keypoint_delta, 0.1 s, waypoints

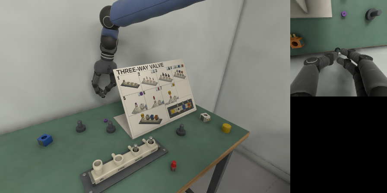R -219 330 710, -23 97 4, -85 -18 -49, 0, tips 0 -13 176, 15 13 178, -15 4 176. Base. Camera 439, 1 45 89, 100 -2 0

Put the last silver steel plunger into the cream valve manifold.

R456502436499499500499499501t500505498i500493497m500500500 B500500500
